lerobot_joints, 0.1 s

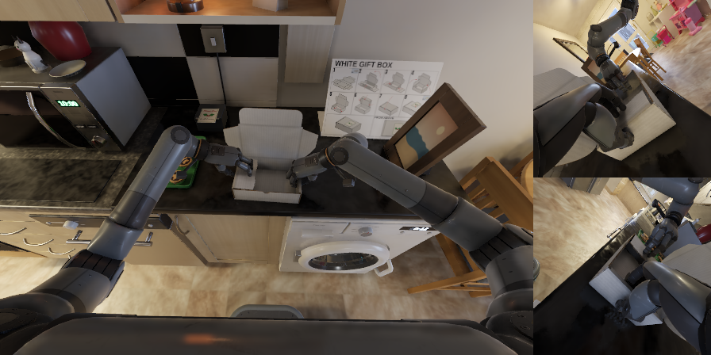R joints 31 52 -42 109 81 -59 -49, 530 -108 32, 16 4 -99, 2 100 4, 3, tips 16 40 121, 25 60 124, 6 60 123, -14 43 57. L joints 20 30 -14 101 83 -77 -65, 548 100 65, 16 -33 -93, 4 94 -33, 42, tips 17 -21 123, 27 -81 125, 6 -77 124, -13 -40 65. Torso joints 756. Base. Head 1 52. Camera 123 2 589, 61 1 -79, 1 -100 0
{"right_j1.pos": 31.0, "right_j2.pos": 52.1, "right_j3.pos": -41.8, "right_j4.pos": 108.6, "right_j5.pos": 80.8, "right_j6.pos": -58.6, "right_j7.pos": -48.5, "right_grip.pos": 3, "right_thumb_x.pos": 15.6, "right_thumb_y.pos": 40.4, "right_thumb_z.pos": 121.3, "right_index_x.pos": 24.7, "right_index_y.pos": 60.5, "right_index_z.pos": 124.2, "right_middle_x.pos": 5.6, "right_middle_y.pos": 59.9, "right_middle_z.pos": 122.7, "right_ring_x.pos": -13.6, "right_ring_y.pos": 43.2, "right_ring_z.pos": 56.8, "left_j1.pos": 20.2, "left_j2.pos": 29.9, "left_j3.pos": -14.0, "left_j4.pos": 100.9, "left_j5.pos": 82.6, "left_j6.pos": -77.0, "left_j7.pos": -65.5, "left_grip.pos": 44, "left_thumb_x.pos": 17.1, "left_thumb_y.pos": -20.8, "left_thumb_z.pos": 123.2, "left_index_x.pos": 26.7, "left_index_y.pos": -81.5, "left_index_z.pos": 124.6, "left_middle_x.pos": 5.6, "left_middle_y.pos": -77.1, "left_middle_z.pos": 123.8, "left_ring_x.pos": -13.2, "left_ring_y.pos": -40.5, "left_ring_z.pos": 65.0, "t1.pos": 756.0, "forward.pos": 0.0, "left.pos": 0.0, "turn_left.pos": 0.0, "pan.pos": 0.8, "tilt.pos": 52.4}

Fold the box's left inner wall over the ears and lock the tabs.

{"right_j1.pos": 30.8, "right_j2.pos": 51.7, "right_j3.pos": -42.2, "right_j4.pos": 107.6, "right_j5.pos": 81.1, "right_j6.pos": -58.7, "right_j7.pos": -49.1, "right_grip.pos": 0, "right_thumb_x.pos": 20.1, "right_thumb_y.pos": 64.6, "right_thumb_z.pos": 109.3, "right_index_x.pos": 23.7, "right_index_y.pos": 46.0, "right_index_z.pos": 119.0, "right_middle_x.pos": 5.6, "right_middle_y.pos": 48.3, "right_middle_z.pos": 117.5, "right_ring_x.pos": -13.5, "right_ring_y.pos": 43.0, "right_ring_z.pos": 56.6, "left_j1.pos": 21.5, "left_j2.pos": 31.0, "left_j3.pos": -18.1, "left_j4.pos": 101.8, "left_j5.pos": 77.0, "left_j6.pos": -76.6, "left_j7.pos": -64.3, "left_grip.pos": 24, "left_thumb_x.pos": 18.1, "left_thumb_y.pos": -32.0, "left_thumb_z.pos": 121.1, "left_index_x.pos": 25.8, "left_index_y.pos": -73.4, "left_index_z.pos": 124.0, "left_middle_x.pos": 5.6, "left_middle_y.pos": -71.2, "left_middle_z.pos": 122.7, "left_ring_x.pos": -13.2, "left_ring_y.pos": -40.5, "left_ring_z.pos": 62.1, "t1.pos": 755.5, "forward.pos": 0.0, "left.pos": 0.0, "turn_left.pos": 0.0, "pan.pos": 0.8, "tilt.pos": 52.3}
